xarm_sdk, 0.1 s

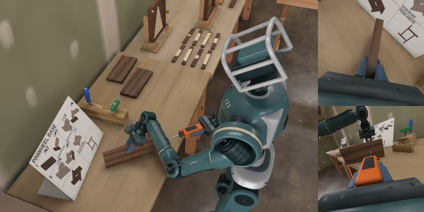R 310 -143 853, 73 69 -1, 69 -73 0, 42. L 564 101 890, 41 39 -82, 69 -72 0, 22. Base. Camera 22 1015 2240, 26 -65 -71, -93 -36 -2
right.set_servo_cartesian([309.6, -143.1, 853.4, -158.4, -89.3, 21.8])
right.set_gripper_position(322)
left.set_servo_cartesian([563.9, 101.3, 890.0, 179.8, -34.7, 44.0])
left.set_gripper_position(167)
base.move(0.0, 0.0, 0.0)

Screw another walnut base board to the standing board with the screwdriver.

right.set_servo_cartesian([313.3, -139.4, 852.8, -151.7, -89.4, 15.2])
right.set_gripper_position(245)
left.set_servo_cartesian([561.5, 99.7, 884.0, 179.7, -34.8, 44.1])
left.set_gripper_position(0)
base.move(0.0, -0.2, 0.0)
